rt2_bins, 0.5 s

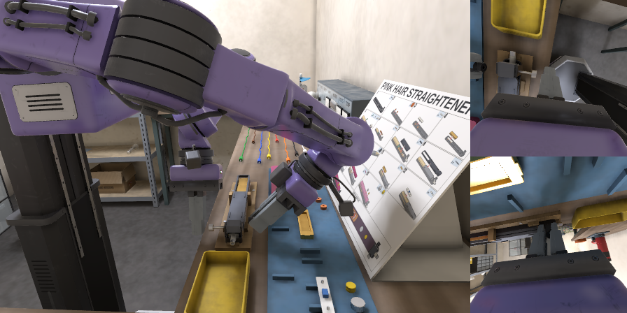R 404 -159 50, -70 2 -71, -2 -100 0, 13. L 285 -155 34, 0 -34 -94, -100 2 0, 0. Base. Camera 423 -661 348, -10 94 -32, 99 9 -7

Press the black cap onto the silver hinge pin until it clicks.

0 128 127 128 128 128 128 255 130 128 128 128 128 128 255 128 128 128
